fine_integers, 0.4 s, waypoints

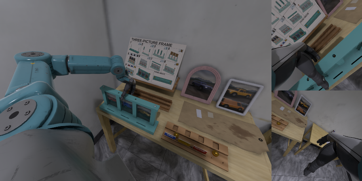R 396 -334 283, 0 0 -100, 100 0 0, 96, tips 15 -12 123, 21 106 124, 4 106 125. L 401 472 168, -21 -8 -98, -92 -32 22, 68, tips 9 18 120, 21 -65 125, 4 -65 125. Base. Head 51 39. Camera 119 66 606, 49 60 -63, 77 -64 0
39564,-33396,28287,-22209,-22219,6,9600,1509,-1203,12308,2118,10565,12424,409,10633,12532,40108,47179,16766,24077,-17069,-1864,6825,883,1807,12018,2135,-6503,12532,446,-6533,12472,0,0,0,8826,6876

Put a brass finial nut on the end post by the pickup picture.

39549,-33380,28277,-22208,-22219,6,9600,1500,-1198,12309,2123,10560,12426,403,10630,12534,40927,44701,21126,25012,-15755,-1553,5578,1495,-547,12434,2134,-7407,12531,446,-7433,12472,-9,3,0,8824,6876
